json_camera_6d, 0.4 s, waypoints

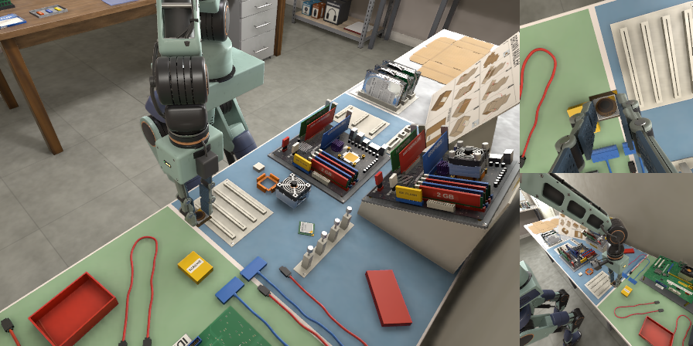R -121 73 684, -4 72 69, 68 -48 55, 28. Base. Camera 630, 5 -73 -69
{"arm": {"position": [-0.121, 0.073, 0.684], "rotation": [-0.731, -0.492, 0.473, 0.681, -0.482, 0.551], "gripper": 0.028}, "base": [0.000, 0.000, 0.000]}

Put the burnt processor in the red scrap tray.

{"arm": {"position": [-0.243, 0.131, 0.612], "rotation": [-0.730, -0.492, 0.474, 0.682, -0.476, 0.556], "gripper": 0.023}, "base": [0.000, 0.000, 0.000]}
